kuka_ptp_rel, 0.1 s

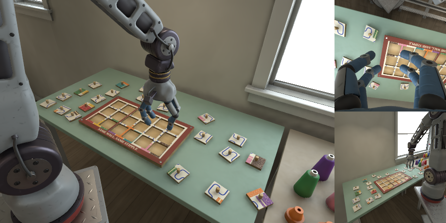R joints 77 4 131 1 45 -125, 376 -349 180, 1 1 -100, 67 74 1, 53, tips 18 -39 147, 18 30 147, -18 30 147, -18 -30 147. Torso joints 389. Base. Camera -123 -160 604, 74 -32 -59, -39 -92 1

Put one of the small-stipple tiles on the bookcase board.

PTP_REL {A1 3.35, A2 2.35, A3 -2.06, A4 -0.01, A5 -0.26, A6 0.22}
GRIP(36.5)
SET_thumb({thumb_x 0.0, thumb_y 3.4, thumb_z 0.0})
